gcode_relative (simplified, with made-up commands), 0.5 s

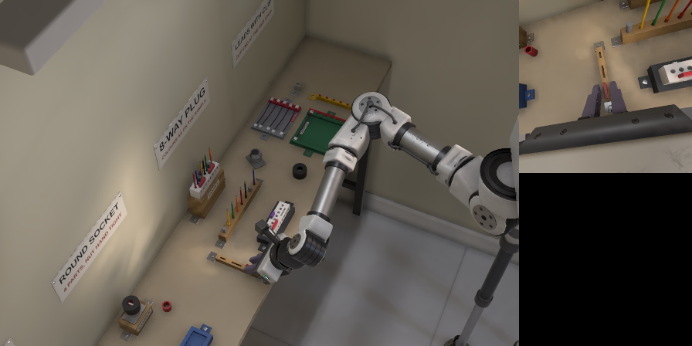R 774 53 40, 60 -21 -77, -33 -94 0, 17. Camera 596 928 1534, 10 -61 -79, -99 -13 -3

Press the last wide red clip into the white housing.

G91 G1 X1.1 Y-0.9 Z-2.4 A0.0 B-0.6 C0.0 S0.4
